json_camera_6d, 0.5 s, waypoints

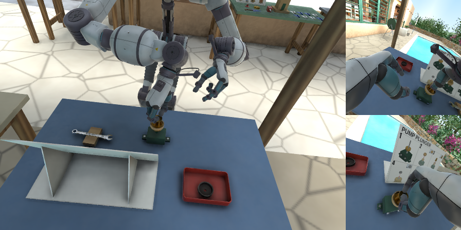R -60 11 817, -9 71 69, -58 53 -62, 1, tips 25 43 133, 28 72 136, 9 56 78. L 121 -92 862, -72 69 11, -52 -63 58, 26, tips 22 -26 153, 22 -90 155, 9 -54 92. Camera 716, 10 -71 -69
{"right": {"position": [-0.060, 0.011, 0.817], "rotation": [0.810, 0.459, -0.364, -0.578, 0.529, -0.621], "gripper": 0.001, "thumb": [0.025, 0.043, 0.133], "index": [0.028, 0.072, 0.136], "middle": [0.009, 0.056, 0.078]}, "left": {"position": [0.121, -0.092, 0.862], "rotation": [-0.469, -0.356, -0.808, -0.517, -0.632, 0.578], "gripper": 0.026, "thumb": [0.022, -0.026, 0.153], "index": [0.022, -0.090, 0.155], "middle": [0.009, -0.054, 0.092]}}

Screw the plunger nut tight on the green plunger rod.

{"right": {"position": [-0.060, 0.009, 0.815], "rotation": [0.994, 0.060, 0.090, 0.022, 0.699, -0.714], "gripper": 0.009, "thumb": [0.024, 0.038, 0.133], "index": [0.027, 0.079, 0.136], "middle": [0.009, 0.055, 0.085]}, "left": {"position": [0.120, -0.093, 0.861], "rotation": [-0.467, -0.362, -0.807, -0.514, -0.632, 0.581], "gripper": 0.026, "thumb": [0.022, -0.026, 0.153], "index": [0.022, -0.090, 0.155], "middle": [0.009, -0.054, 0.092]}}
